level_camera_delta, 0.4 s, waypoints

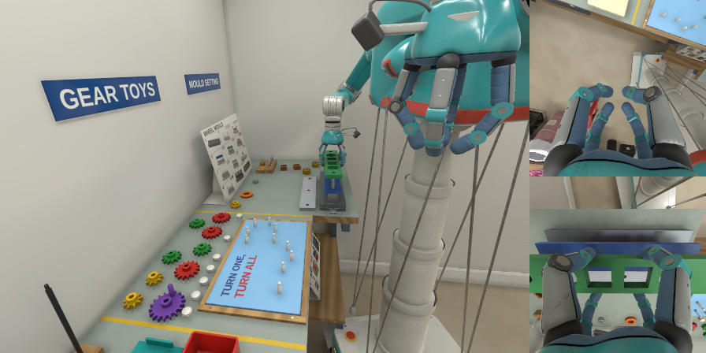R 243 341 964, 0 100 1, -83 1 -56, 78, tips 0 -47 123, 47 0 123, 0 44 123, -44 0 123. L 179 78 265, 0 100 0, -76 0 65, 21, tips 0 18 123, 18 0 123, 0 -17 123, -17 0 123. Base. Camera 477, -3 37 93, 100 7 0

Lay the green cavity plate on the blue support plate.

R500535500500500500485t500528493i457503486m501459485r540503486 L500500500500500500501t500500499i500500500m500500500r499500500 B500500500
